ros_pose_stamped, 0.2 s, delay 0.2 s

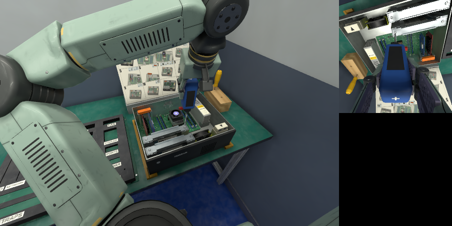R 553 -223 260, 37 -8 -92, 23 97 1, 41. Base. Camera 233 -29 512, 67 -26 -69, -36 -93 0
pose: {position: {x: 0.5533, y: -0.2226, z: 0.2604}, orientation: {x: 0.115, y: 0.974, z: -0.019, w: 0.195}}
gripper: {position: 0.0415}
base: {forward: 0.0000, left: 0.0000, turn_left: 0.000}

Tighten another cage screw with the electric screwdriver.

pose: {position: {x: 0.5303, y: -0.2228, z: 0.2787}, orientation: {x: 0.117, y: 0.973, z: -0.020, w: 0.195}}
gripper: {position: 0.0248}
